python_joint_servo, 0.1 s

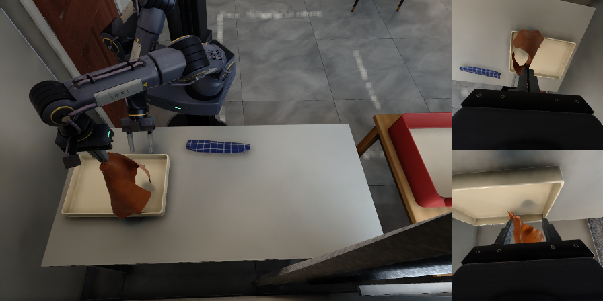R joints -81 66 -52 131 -21 -29 56, 421 22 128, 66 24 -71, -35 94 0, 60. L joints -13 51 30 42 -40 102 -125, 577 60 370, 0 0 -100, 40 -92 0, 2. Torso joints 517. Base. Camera 780 466 986, -46 -14 -88, -31 95 1
right.servo_j([-1.419, 1.151, -0.916, 2.281, -0.373, -0.505, 0.975])
right.gripper.move(0.060)
left.servo_j([-0.233, 0.885, 0.530, 0.740, -0.698, 1.778, -2.185])
left.gripper.move(0.002)
torso.move(0.517)
base.move(0.000, 0.000, 0.000)

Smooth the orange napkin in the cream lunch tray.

right.servo_j([-1.432, 1.165, -0.921, 2.284, -0.355, -0.515, 0.973])
left.servo_j([-0.237, 0.885, 0.529, 0.732, -0.698, 1.785, -2.187])
left.gripper.move(0.000)
